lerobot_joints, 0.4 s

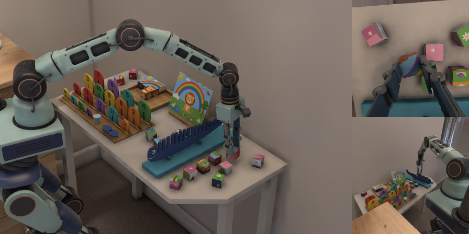R joints 14 62 -17 58 12 55 37, 653 -285 87, 6 -12 -99, -91 -42 -1, 35. Torso joints 337. Base. Camera -292 -1671 1312, 38 74 -55, 89 -45 1
{"j1.pos": 14.5, "j2.pos": 62.3, "j3.pos": -17.0, "j4.pos": 57.9, "j5.pos": 12.1, "j6.pos": 55.3, "j7.pos": 37.0, "grip.pos": 25, "t1.pos": 336.9, "forward.pos": 0.0, "left.pos": 0.0, "turn_left.pos": 0.0}

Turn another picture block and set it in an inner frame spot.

{"j1.pos": 11.0, "j2.pos": 38.3, "j3.pos": -9.0, "j4.pos": 81.5, "j5.pos": 5.6, "j6.pos": 53.2, "j7.pos": 9.2, "grip.pos": 18, "t1.pos": 336.9, "forward.pos": 0.0, "left.pos": 0.0, "turn_left.pos": 0.0}
